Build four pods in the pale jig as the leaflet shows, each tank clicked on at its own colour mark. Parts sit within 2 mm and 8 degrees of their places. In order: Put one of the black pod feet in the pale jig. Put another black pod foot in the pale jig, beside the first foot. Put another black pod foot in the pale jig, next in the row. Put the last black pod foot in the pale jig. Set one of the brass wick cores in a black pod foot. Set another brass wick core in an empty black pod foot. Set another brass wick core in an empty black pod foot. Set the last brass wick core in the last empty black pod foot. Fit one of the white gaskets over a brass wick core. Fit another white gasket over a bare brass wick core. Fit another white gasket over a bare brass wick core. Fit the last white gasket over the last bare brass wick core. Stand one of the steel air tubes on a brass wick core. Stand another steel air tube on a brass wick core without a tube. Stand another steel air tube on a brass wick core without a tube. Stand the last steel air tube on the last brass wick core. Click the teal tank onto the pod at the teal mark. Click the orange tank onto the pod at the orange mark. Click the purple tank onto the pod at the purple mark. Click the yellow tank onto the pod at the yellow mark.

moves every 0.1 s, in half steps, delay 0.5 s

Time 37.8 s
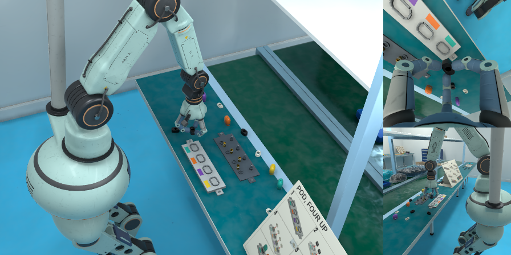C544 R508821576500600500435500576022t500480632i517509632m483509632e480676559

R501510498
hold
hold
hold
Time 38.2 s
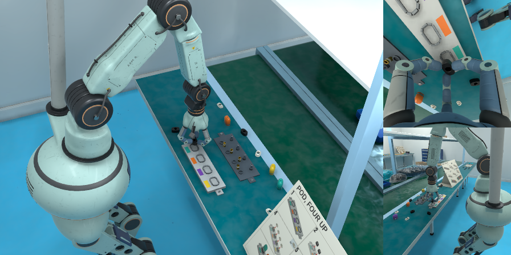C544 R510831573500600500422500562022t500480632i517509632m483509632e488683561

R498500499
R498502499500502500500
R498506499
R500510500500502500500
R500512500
R500512500
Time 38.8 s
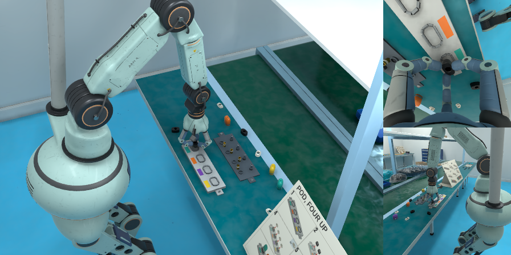C544 R510832572500600500421500561022t500480632i517509632m483509632e490685562

R500510500
R500506500
hold
hold
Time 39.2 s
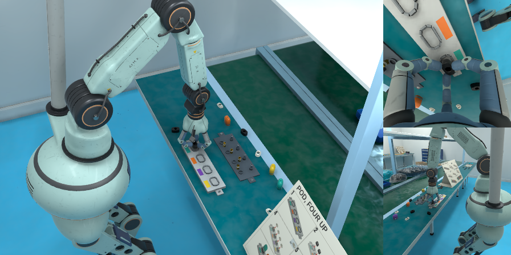C544 R510834572500600500421500562022t500480632i517509632m483509632e491686562

Ri498499499m502499499
Rt500501500i499500500m501500500
Rt500499500i501501500m499501500
Rt500496500i503502500m497502500
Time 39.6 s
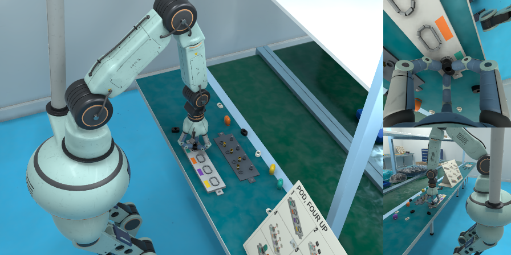C544 R510836572500600500422500562022t500480632i517509632m483509632e492688563

Rt500494500i504502500m495503500
Ri505503500m495503500
hold
Ri502502500
Ri500501500m500501500
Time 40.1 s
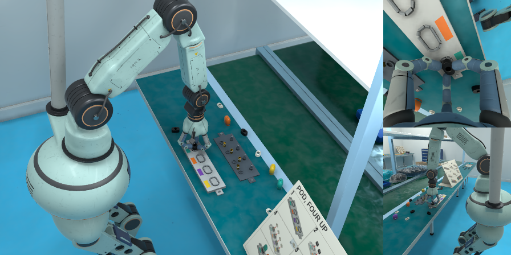C544 R510836572500600500422500562023t500480632i517509633m483509633e492688563

R500494500m500501500
R500486500
R499478502
R501478506500502500500
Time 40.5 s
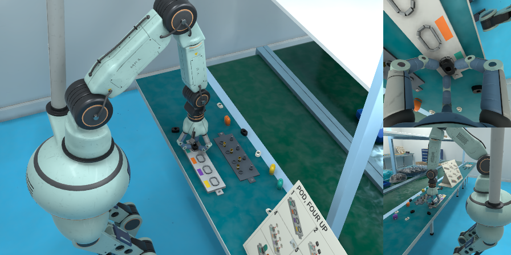C544 R510836572500600500422500562034t500474632i522512633m478512633e492688563

R502486520499506502500
R506494538499510502500
R510498561500516500500
R514500580500522500500
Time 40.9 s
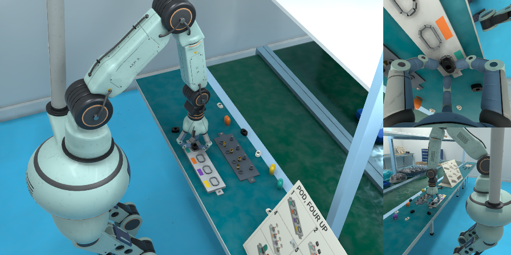C544 R509834572500600500422500562036t500474632i523513633m478513633e491687562

R515500594500526500500
R516500602500528500500
R516500602501528498500
R516504596503526500500
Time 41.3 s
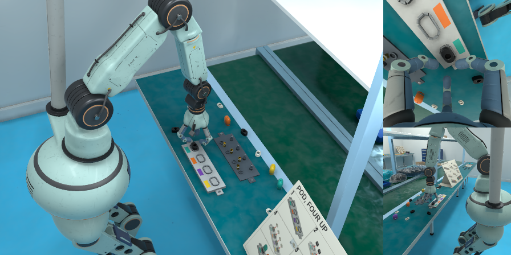C544 R510831578500600500425500567036t500474632i523513633m478513633e489685564

R514508580502520501500
R510514559502516501500
R506514535501510498500
R502512517501504498500
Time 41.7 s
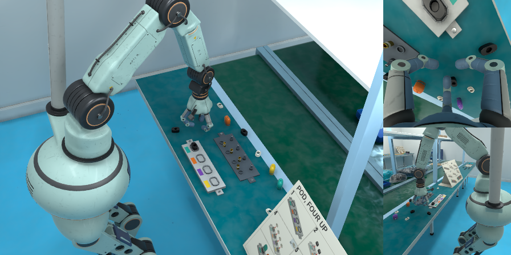C544 R514831599500600499440501580036t500474632i522513633m478513633e487689573

R501506506
hold
hold
R500500500500502500500
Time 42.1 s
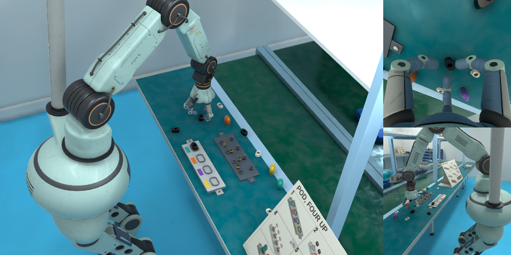C544 R516833614500600499452500588036t500474632i522513633m478513633e486695581

R500502500500504500500
R500506500
R500512500500502500500
R500516500
R500516500
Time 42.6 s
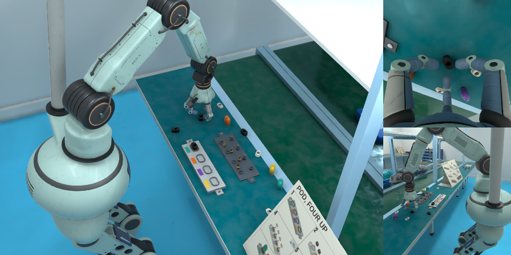C544 R517834615500600500453500588036t500474632i522513633m478513633e486697583

R500514500
R500510500
hold
hold
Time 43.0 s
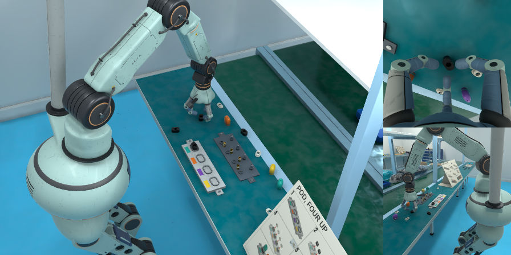C544 R517836615500600500455500589036t500474632i522513633m478513633e487698583

hold
Rt500505500i496497500m504498500
hold
Ri495498500m504497500
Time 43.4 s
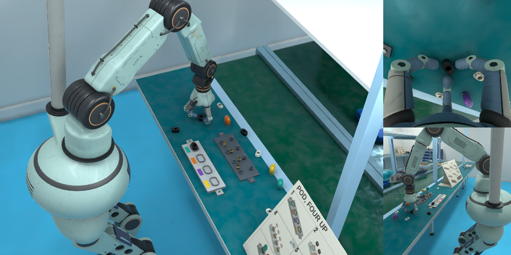C544 R517839615500600500455500589036t500474632i522513633m478513633e488700584

Rt500503501i495498500m504497500
Ri495498500m504497500
Rt500503500i496497500m505498500
Rt500500499i498499499m502500499
Rt500501498i497498497m503499497
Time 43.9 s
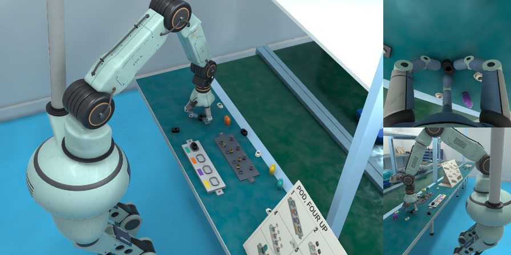C544 R517839615500600500455500589028t500478632i519511633m481511633e488700584

R500502500
Rt500501499m502499498
Rm502499499
hold
hold
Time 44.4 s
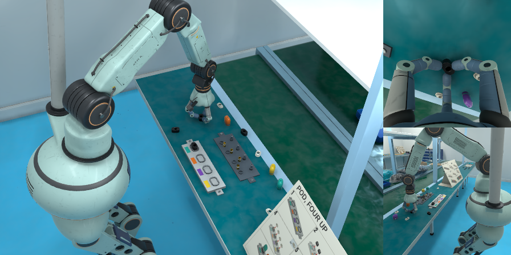C544 R517839615500600500455500589022t500480633i516509634m483509634e488700584

R500488500
R500476497
R498464486500498500500
R499456472500494500500
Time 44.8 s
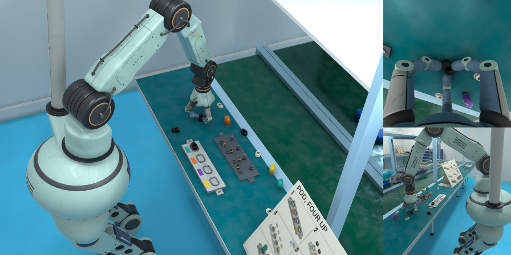C544 R517839615500600500455500589022t500480632i516509632m483509632e488700584

R499460443500488500500
R499472420499482502500
R499486405499478502500
R496496395500476500500
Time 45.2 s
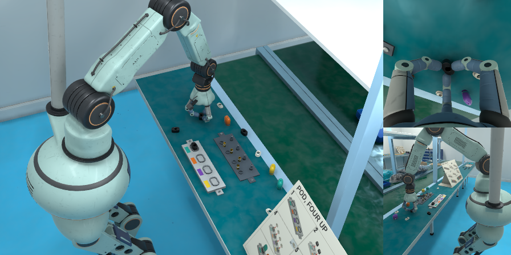C544 R516836615500600500455500589022t500480632i516509632m483509632e487698583

R497500388500476500500
R498500389500476500500
R498502392497476500500
R496506395497476500500
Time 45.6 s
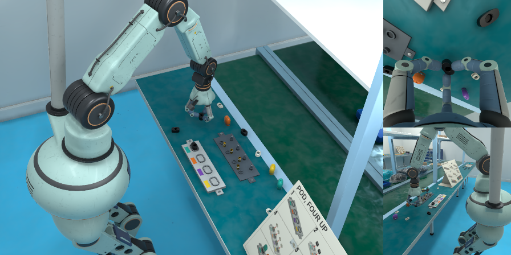C544 R516828604500600500447500585022t500480632i516509632m483509632e485689575

R496512411497480500500
R499518430498484499500
R499518459500490500500
R500516480
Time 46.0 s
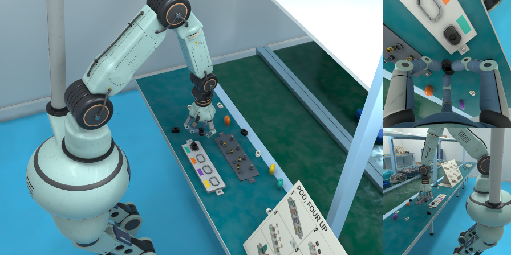C544 R516828581500600501433499574022t500480632i516509632m483509632e488684563

R501510493498498499500
hold
hold
hold
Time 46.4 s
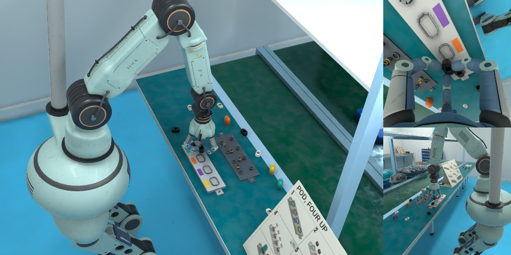C544 R515830561500600500423500563022t500480632i516509632m483509632e492684554

hold
R500502500
R500506497
R500510497
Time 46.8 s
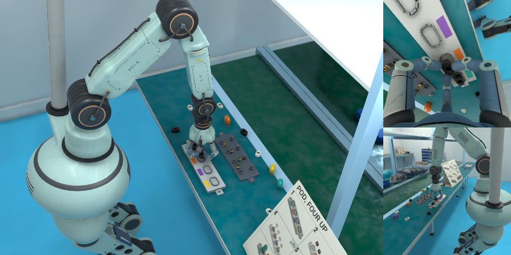C544 R515832559501600500421500562022t500480632i516509632m483509632e494685553

R500512500
R500512500
R500510500
R500508500
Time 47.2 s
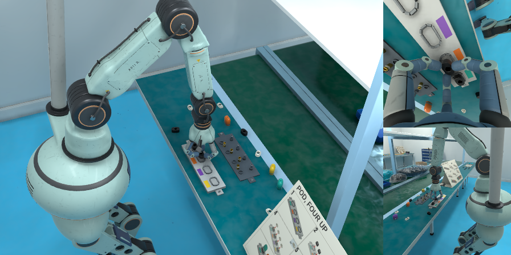C544 R515833559501600500421501562022t500480632i516509632m483509632e494685553

hold
hold
hold
Ri499500500m501499500
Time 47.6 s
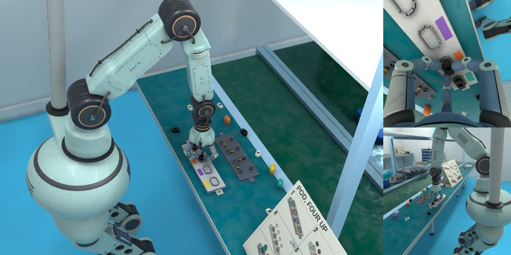C544 R515835558501600500421501562022t500480632i516509632m483509632e495687553

Rt500501500i499500500m501500500
Rt500498500i502501500m498501500
Rt500495500i504502500m496502500
Rt500493501i506503500m495504500
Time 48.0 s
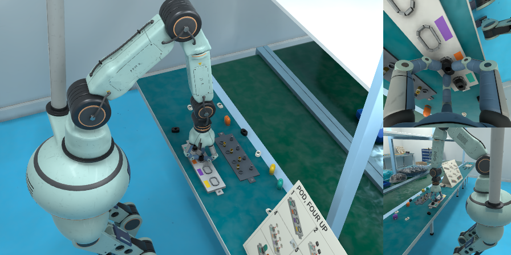C544 R515836558501600500421501562022t500480632i516509632m483509632e496688554

Rt500496500i505503500
Rt500499500
Ri501501500
R500496500
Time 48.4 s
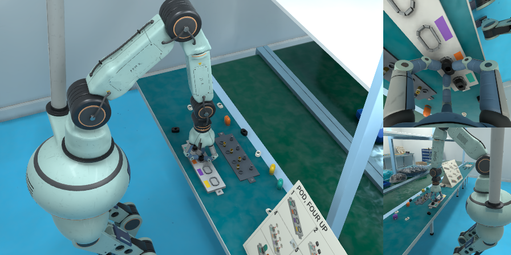C544 R515836558501600500421501562025t500479632i517510633m482509632e496688554

R500488500
R500482500
R499478502
R494480508500504503500
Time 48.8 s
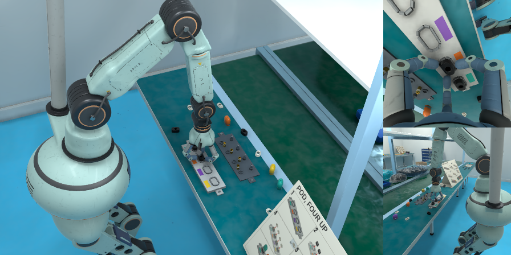C544 R515836558501600500421501562036t500474632i522513633m478513633e496688554

R489490517500510503500
R482498529500518500500
R474500543500526500500
R467500555500532500500
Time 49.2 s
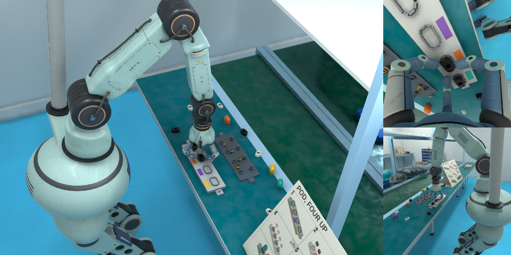C544 R515833558501600500421501562036t500474632i522513633m478513633e495686553

R463500560500536500500
R462500562500536500500
R462500562500538500500
R461500563502538501500
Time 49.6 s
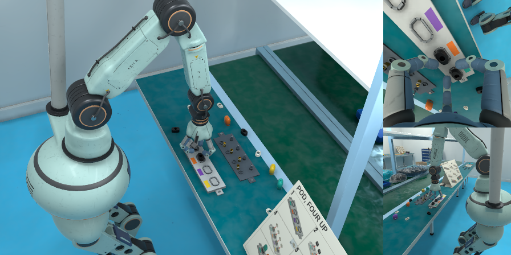C544 R512831563500600500428500569036t500474632i522513633m478513633e492684555

R459500562502538501500
R460502560500538500500
R461504559500536500500
R466506552502532501500
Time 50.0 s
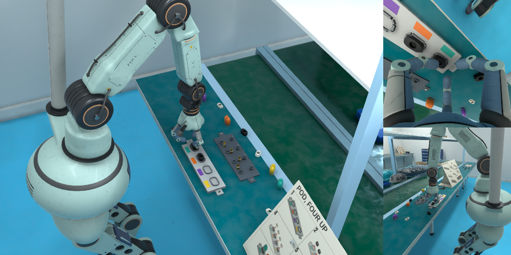C544 R504831576500600499448501586036t500474632i522513633m478513633e487684563

R474512543502526501500
R482514529502518501500
R490514515500510500500
R495510506
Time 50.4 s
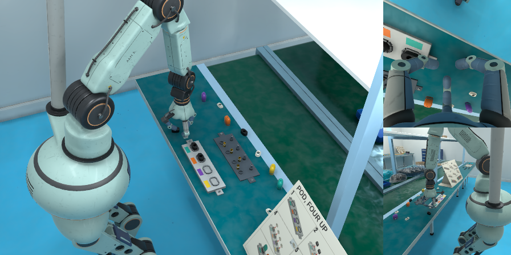C544 R496831589500600499474501597036t500474632i522513633m478513633e482684572

hold
hold
hold
hold
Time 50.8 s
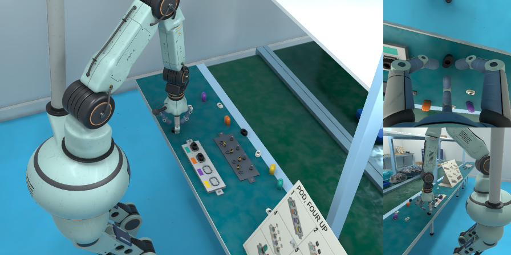C544 R491833598500600499491501600036t500474632i522513633m478513633e479686579

R498502499
R498506499500502500500
R498512499
R500516500
R500516500
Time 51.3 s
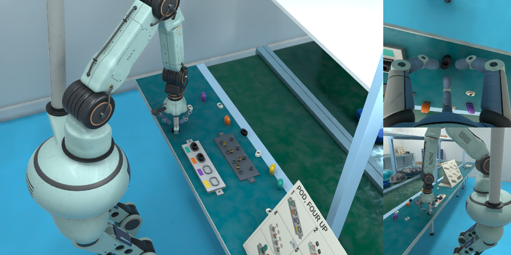C544 R490834598500600499492501600036t500474632i522513633m478513633e479687580

R502512501
R500510500
hold
hold
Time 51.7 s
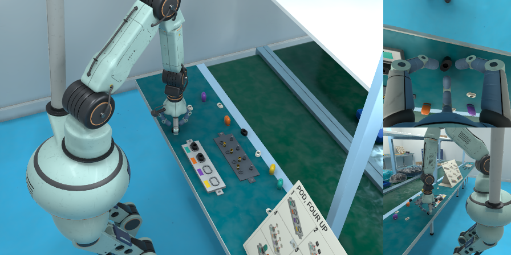C544 R490836598500600499492501600036t500474632i522513633m478513633e480688581

hold
Rt500505500i496498500m504498500
hold
Rt500505500i496497500m504498500
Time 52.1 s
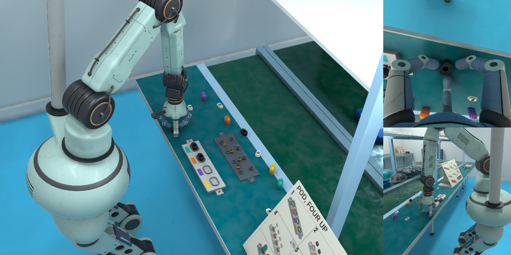C544 R490839598500600499492501600036t500474632i522513633m478513633e481691582

Rt500503500i496497500m504497500
Rt500503500i496497500m504497500
Rt500503500i495498500m504497500
Rt500499500i499500499m501499499
Rt500500499i497499498m503498498
